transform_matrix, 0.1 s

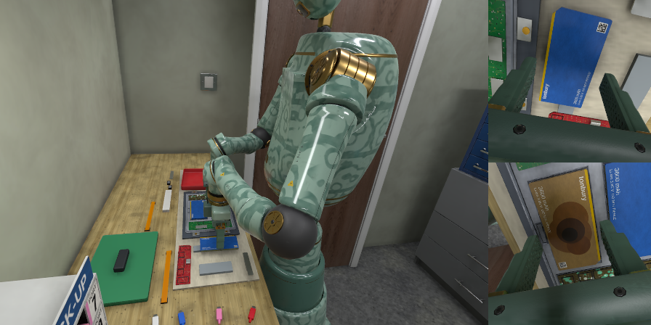R 301 3 50, 0 0 -100, 97 24 0, 62. L 278 181 46, 0 0 -100, -20 98 0, 68. Base. Camera 215 784 549, 1 -92 -40, -100 -3 6
right matrix: -0.235 0.972 -0.003 0.301 0.972 0.235 0.002 0.003 0.003 -0.003 -1.000 0.050; gripper: 0.062
left matrix: -0.980 -0.201 -0.002 0.278 -0.201 0.980 -0.001 0.181 0.002 0.000 -1.000 0.046; gripper: 0.068
base: 0.000 0.000 0.000

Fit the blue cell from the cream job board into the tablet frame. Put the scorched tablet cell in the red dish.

right matrix: -0.235 0.972 -0.005 0.301 0.972 0.236 0.003 0.003 0.004 -0.004 -1.000 0.042
left matrix: -0.980 -0.201 -0.002 0.277 -0.201 0.980 -0.001 0.181 0.002 0.000 -1.000 0.037
